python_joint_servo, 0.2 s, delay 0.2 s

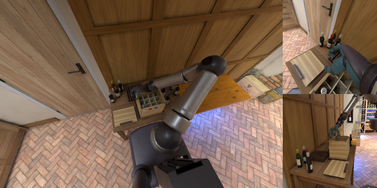R joints 53 61 50 119 4 4 -48, 457 75 264, -19 36 -91, 89 45 -1, 40, tips 15 21 124, 24 77 125, 6 75 125, -10 40 65, -21 39 59. Torso joints 878. Base. Camera 10 134 990, 53 -14 -84, -26 -97 0
arm.servo_j([0.925, 1.060, 0.869, 2.077, 0.063, 0.069, -0.841])
arm.gripper.move(0.040)
arm.move_thumb(0.015, 0.021, 0.124)
arm.move_index(0.024, 0.077, 0.125)
arm.move_middle(0.006, 0.075, 0.125)
arm.move_ring(-0.010, 0.040, 0.065)
arm.move_little(-0.021, 0.039, 0.059)
torso.move(0.878)
base.move(0.000, 0.000, 0.000)

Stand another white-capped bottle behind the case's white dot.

arm.servo_j([0.524, 1.007, 0.795, 2.039, 0.383, -0.354, -0.586])
arm.gripper.move(0.048)
arm.move_thumb(0.015, 0.015, 0.125)
arm.move_index(0.024, 0.079, 0.126)
arm.move_middle(0.006, 0.078, 0.126)
arm.move_ring(-0.010, 0.040, 0.066)
arm.move_little(-0.021, 0.039, 0.060)
